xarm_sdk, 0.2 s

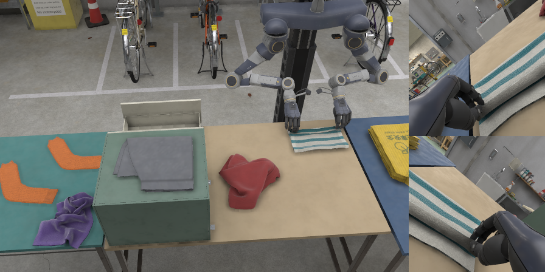R 400 -127 839, 33 0 -94, 94 1 33, 0, tips 18 47 121, 22 62 127, 5 58 126, -12 51 122, -28 53 109. L 394 105 839, 33 0 -94, -94 -1 -33, 0, tips 15 -48 120, 23 -58 126, 3 -57 125, -12 -50 122, -28 -53 109. Base. Camera 1751 -642 2181, -70 2 -71, 5 100 -2
right.set_servo_cartesian([399.9, -126.7, 838.5, 160.5, 0.3, 90.4])
right.set_gripper_position(0)
right.move_thumb(18.0, 47.2, 120.9)
right.move_index(21.9, 62.3, 126.8)
right.move_middle(5.4, 57.6, 125.6)
right.move_ring(-12.1, 50.9, 121.7)
right.move_little(-27.7, 52.9, 109.2)
left.set_servo_cartesian([394.5, 105.1, 838.6, -160.5, -0.2, -89.5])
left.set_gripper_position(0)
left.move_thumb(14.8, -47.8, 120.3)
left.move_index(23.1, -58.2, 125.7)
left.move_middle(3.3, -56.8, 125.0)
left.move_ring(-12.2, -50.2, 121.8)
left.move_little(-28.0, -52.8, 109.2)
base.move(0.0, 0.0, 0.0)

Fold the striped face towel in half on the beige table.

right.set_servo_cartesian([395.6, -126.8, 829.7, 160.1, 0.0, 90.3])
right.move_thumb(21.6, 79.5, 99.9)
right.move_index(19.4, 33.4, 114.1)
right.move_middle(5.1, 43.6, 118.6)
right.move_ring(-12.1, 50.8, 121.7)
right.move_little(-27.6, 52.9, 109.2)
left.set_servo_cartesian([388.4, 106.3, 829.3, -160.1, 0.1, -89.6])
left.move_thumb(20.8, -78.6, 100.2)
left.move_index(19.3, -33.7, 113.4)
left.move_middle(5.2, -43.0, 118.6)
left.move_ring(-12.2, -50.1, 121.8)
left.move_little(-27.8, -53.4, 109.2)
base.move(-0.2, -0.2, 0.0)
